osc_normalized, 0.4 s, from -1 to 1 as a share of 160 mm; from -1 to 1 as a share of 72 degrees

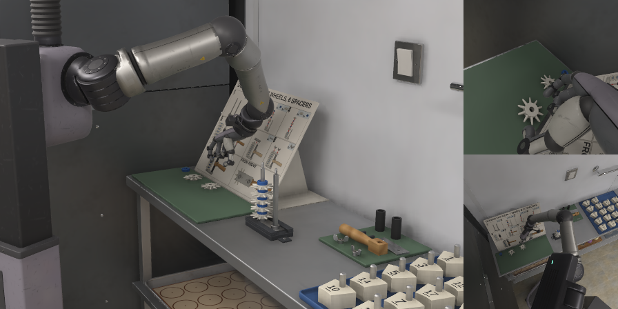R 446 -173 83, -31 8 -95, 28 96 -1, 31, tips 12 9 91, 13 69 92, 5 37 62, -8 34 55. Base. Camera -977 -1277 593, 78 58 -26, 60 -80 0

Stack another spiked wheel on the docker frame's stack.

[0.260, 0.552, -0.210, -0.008, -0.015, -0.111, 0.23, 0.000, 0.000, 0.000, 0.000, 0.000, 0.000, 0.000, 0.000, 0.000, 0.000, 0.000, 0.000, 0.000, 0.000, 0.000]
